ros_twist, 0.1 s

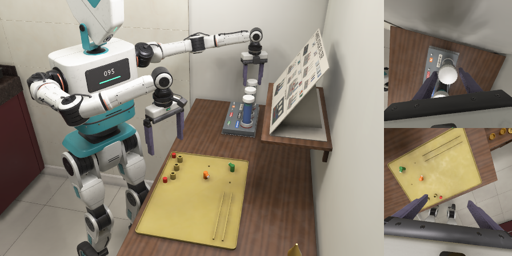R 508 -15 252, 0 0 -100, 0 -100 0, 128. L 319 743 183, 0 0 -100, 57 82 0, 69. Base. Camera 1353 -687 985, -62 58 -53, 69 72 -1

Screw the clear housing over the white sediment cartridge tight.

right_twist: {linear: {x: 0.000, y: 0.000, z: 0.000}, angular: {x: 0.00, y: 0.00, z: 0.00}}
right_gripper: {position: 0.128}
left_twist: {linear: {x: 0.000, y: 0.000, z: 0.000}, angular: {x: 0.00, y: 0.00, z: 0.26}}
left_gripper: {position: 0.051}
cmd_vel: {linear: {x: 0.000, y: 0.000}, angular: {z: 0.00}}
